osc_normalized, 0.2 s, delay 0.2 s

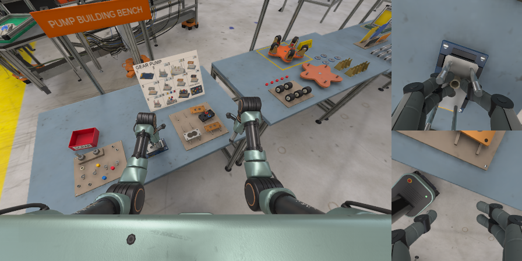R 522 -210 122, 0 0 -100, 78 -63 0, 63, tips 0 -40 145, 12 39 147, -12 40 146. L 522 227 38, 3 6 -100, -75 -66 -7, 8, tips 0 13 145, 12 -12 147, -12 -12 147. Base. Head 0 56. Camera 124 0 777, 55 0 -83, 0 -100 0

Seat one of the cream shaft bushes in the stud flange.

[0.000, 0.000, 0.000, 0.000, 0.000, 0.000, 0.00, 0.000, 0.000, 0.000, 0.000, 0.000, 0.000, 0.000, 0.000, 0.000, 0.000, 0.000, 0.000, 0.000, 0.000, 0.000, 0.77, 0.000, 0.006, 0.000, 0.000, 0.000, 0.000, 0.000, 0.000, 0.000, 0.000, 0.000, 0.000, 0.000, 0.000]
